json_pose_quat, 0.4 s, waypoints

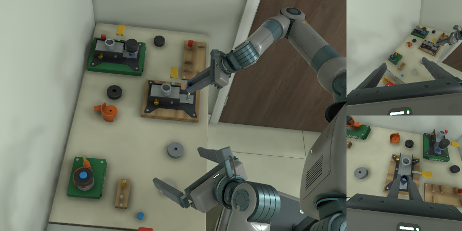R 576 -248 880, 60 16 -79, 26 -97 0, 25. L 493 236 1193, 62 -39 -68, -54 -84 0, 128. Base. Camera 451 649 2049, 11 -54 -84, -94 -32 8
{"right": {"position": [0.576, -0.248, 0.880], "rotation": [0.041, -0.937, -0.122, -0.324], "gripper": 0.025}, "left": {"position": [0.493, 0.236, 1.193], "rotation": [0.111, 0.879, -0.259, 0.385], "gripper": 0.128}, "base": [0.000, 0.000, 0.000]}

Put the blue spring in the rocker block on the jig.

{"right": {"position": [0.575, -0.248, 0.838], "rotation": [0.040, -0.937, -0.125, -0.322], "gripper": 0.000}}
